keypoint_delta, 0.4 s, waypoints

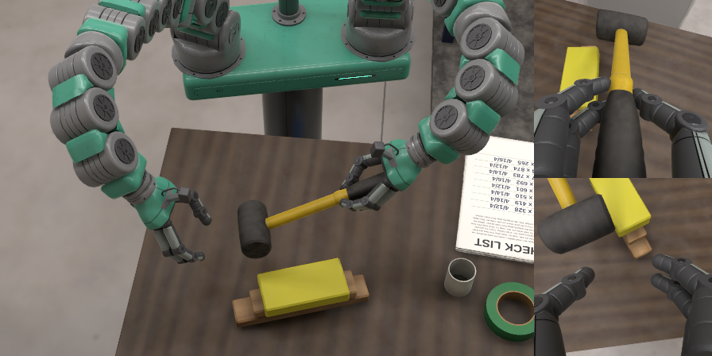R -169 1306 801, 56 82 -13, -22 0 -98, 60, tips 0 -39 145, 12 38 146, -12 38 146. L 104 1288 876, -75 66 -9, -13 -1 99, 11, tips 0 15 144, 12 -20 147, -12 -7 143. Camera 1499, -3 82 58, 100 4 0

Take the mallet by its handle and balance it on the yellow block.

R500500500500500505499500496t500500499i500500500m500500500 L530503422492488473492487495t500476488i500529487m500510495
